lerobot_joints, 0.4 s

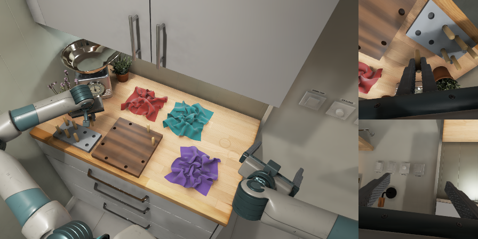R joints 143 42 -94 136 -99 102 -78, 517 -223 401, 85 -24 -47, 27 96 0, 128. L joints 126 74 -117 113 -98 91 -99, 548 537 113, 24 25 -94, -71 70 1, 13. Torso joints 650. Base. Camera 19 -74 1092, 57 20 -79, 41 -91 6
{"right_j1.pos": 143.1, "right_j2.pos": 41.8, "right_j3.pos": -93.6, "right_j4.pos": 135.7, "right_j5.pos": -99.5, "right_j6.pos": 101.7, "right_j7.pos": -78.2, "right_grip.pos": 100, "left_j1.pos": 126.3, "left_j2.pos": 74.3, "left_j3.pos": -117.1, "left_j4.pos": 112.5, "left_j5.pos": -98.5, "left_j6.pos": 91.1, "left_j7.pos": -99.4, "left_grip.pos": 10, "t1.pos": 649.8, "forward.pos": 0.0, "left.pos": 0.0, "turn_left.pos": 0.0}

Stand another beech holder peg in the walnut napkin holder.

{"right_j1.pos": 143.2, "right_j2.pos": 41.8, "right_j3.pos": -93.5, "right_j4.pos": 135.8, "right_j5.pos": -99.4, "right_j6.pos": 101.7, "right_j7.pos": -78.1, "right_grip.pos": 100, "left_j1.pos": 121.4, "left_j2.pos": 58.6, "left_j3.pos": -116.7, "left_j4.pos": 106.3, "left_j5.pos": -94.9, "left_j6.pos": 86.4, "left_j7.pos": -90.2, "left_grip.pos": 0, "t1.pos": 649.7, "forward.pos": 0.0, "left.pos": 0.0, "turn_left.pos": 0.0}
